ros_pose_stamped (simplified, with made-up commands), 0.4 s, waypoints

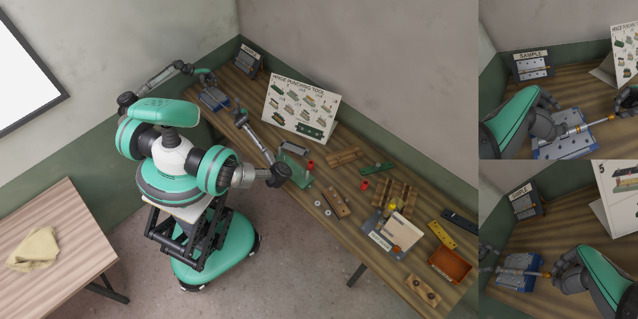R 544 36 54, 13 87 -48, 86 -34 -39, 0, tips 15 38 124, 23 54 125, 7 52 125, -10 40 66, -22 39 59. L 628 199 110, -20 -52 -83, -93 36 0, 17, tips 15 -25 124, 15 -69 125, 6 -44 74, -10 -40 66, -22 -39 59. Base. Camera -402 -686 1402, 43 34 -84, 46 -88 -11
right_pose: {position: {x: 0.5443, y: 0.0361, z: 0.0535}, orientation: {x: -0.762, y: -0.400, z: -0.299, w: 0.412}}
right_gripper: {position: 0.0003}
right_thumb: {thumb_x: 0.0148, thumb_y: 0.0380, thumb_z: 0.1240}
right_index: {index_x: 0.0234, index_y: 0.0544, index_z: 0.1252}
right_middle: {middle_x: 0.0066, middle_y: 0.0521, middle_z: 0.1253}
right_ring: {ring_x: -0.0101, ring_y: 0.0401, ring_z: 0.0661}
right_little: {little_x: -0.0216, little_y: 0.0387, little_z: 0.0595}
left_pose: {position: {x: 0.6284, y: 0.1986, z: 0.1096}, orientation: {x: 0.542, y: -0.787, z: 0.166, w: 0.241}}
left_gripper: {position: 0.0166}
left_thumb: {thumb_x: 0.0152, thumb_y: -0.0248, thumb_z: 0.1244}
left_index: {index_x: 0.0152, index_y: -0.0691, index_z: 0.1251}
left_middle: {middle_x: 0.0064, middle_y: -0.0437, middle_z: 0.0738}
left_ring: {ring_x: -0.0099, ring_y: -0.0400, ring_z: 0.0659}
left_little: {little_x: -0.0217, little_y: -0.0389, little_z: 0.0592}
base: {forward: 0.0000, left: 0.0000, turn_left: 0.000}

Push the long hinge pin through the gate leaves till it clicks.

right_pose: {position: {x: 0.5484, y: 0.0466, z: 0.0500}, orientation: {x: -0.763, y: -0.402, z: -0.294, w: 0.413}}
right_gripper: {position: 0.0004}
right_thumb: {thumb_x: 0.0159, thumb_y: 0.0445, thumb_z: 0.1227}
right_index: {index_x: 0.0235, index_y: 0.0481, index_z: 0.1241}
right_middle: {middle_x: 0.0056, middle_y: 0.0480, middle_z: 0.1235}
right_ring: {ring_x: -0.0102, ring_y: 0.0399, ring_z: 0.0654}
right_little: {little_x: -0.0213, little_y: 0.0387, little_z: 0.0596}
left_pose: {position: {x: 0.6285, y: 0.1987, z: 0.1095}, orientation: {x: 0.542, y: -0.787, z: 0.166, w: 0.241}}
left_gripper: {position: 0.0163}
left_thumb: {thumb_x: 0.0152, thumb_y: -0.0249, thumb_z: 0.1244}
left_index: {index_x: 0.0151, index_y: -0.0687, index_z: 0.1250}
left_middle: {middle_x: 0.0063, middle_y: -0.0440, middle_z: 0.0736}
left_ring: {ring_x: -0.0099, ring_y: -0.0401, ring_z: 0.0657}
left_little: {little_x: -0.0212, little_y: -0.0390, little_z: 0.0587}
